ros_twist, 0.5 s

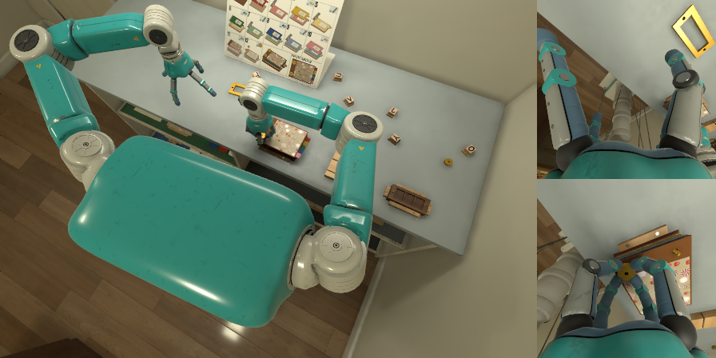R 378 39 52, 0 0 -100, 30 -96 -1, 20, tips 0 -17 123, 17 0 123, 0 16 123, -16 0 123. L 397 289 179, 0 0 -100, 100 -8 0, 124, tips 0 69 123, 94 0 110, 0 -69 123, -96 0 108. Base. Camera -12 -202 845, 29 19 -94, 38 -92 -6

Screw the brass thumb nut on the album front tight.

right_twist: {linear: {x: 0.000, y: -0.001, z: -0.001}, angular: {x: 0.00, y: 0.00, z: 0.96}}
right_gripper: {position: 0.027}
right_thumb: {thumb_x: 0.000, thumb_y: -0.016, thumb_z: 0.005}
right_index: {index_x: 0.023, index_y: 0.000, index_z: 0.009}
right_middle: {middle_x: 0.000, middle_y: 0.024, middle_z: 0.007}
right_ring: {ring_x: -0.026, ring_y: 0.000, ring_z: 0.008}
left_twist: {linear: {x: 0.000, y: 0.000, z: 0.000}, angular: {x: 0.00, y: 0.00, z: 0.00}}
left_gripper: {position: 0.124}
left_thumb: {thumb_x: 0.000, thumb_y: 0.000, thumb_z: 0.000}
left_index: {index_x: 0.000, index_y: 0.000, index_z: 0.000}
left_middle: {middle_x: 0.000, middle_y: 0.000, middle_z: 0.000}
left_ring: {ring_x: 0.000, ring_y: 0.000, ring_z: 0.000}
cmd_vel: {linear: {x: 0.000, y: 0.000}, angular: {z: 0.000}}
